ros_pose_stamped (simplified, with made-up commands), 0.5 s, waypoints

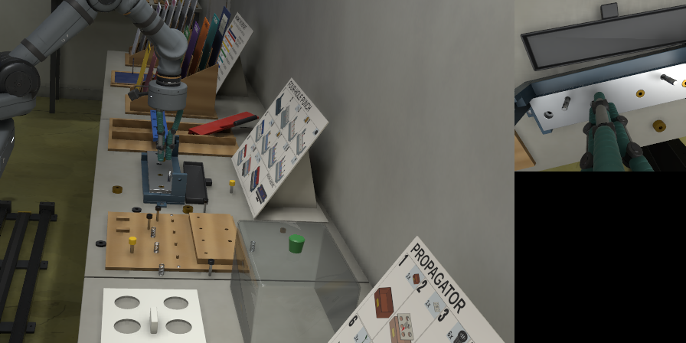R 525 272 57, 1 -1 -100, 50 -86 1, 12. Base. Camera 396 -1597 742, 19 92 -35, 98 -16 12
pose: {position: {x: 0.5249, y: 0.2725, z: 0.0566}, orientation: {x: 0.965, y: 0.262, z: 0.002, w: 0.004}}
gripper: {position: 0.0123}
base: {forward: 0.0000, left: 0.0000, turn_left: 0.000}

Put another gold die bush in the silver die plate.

pose: {position: {x: 0.5162, y: 0.2835, z: 0.0525}, orientation: {x: 0.965, y: 0.262, z: 0.000, w: 0.001}}
gripper: {position: 0.0082}
base: {forward: 0.0000, left: 0.0002, turn_left: 0.000}
